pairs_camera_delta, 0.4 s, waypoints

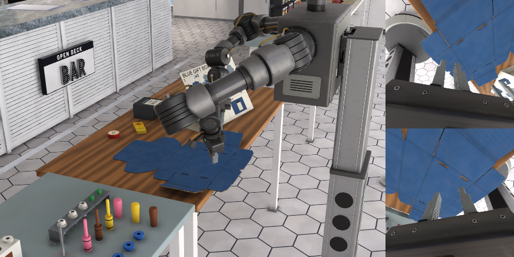R 93 -9 2107, -7 99 12, 92 1 40, 39. L 74 105 1834, 9 70 71, -38 -64 67, 18. Base. Camera 924, -1 -92 -39

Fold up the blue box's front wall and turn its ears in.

R: position x=-66 y=+33 z=-46 rotation rx=-5.7 ry=+34.0 rz=+5.8 grip=-9 | L: position x=+54 y=-1 z=+27 rotation rx=+6.0 ry=-27.5 rz=-22.8 grip=-17 | base forward=+0 left=+0 turn_left=+0.0
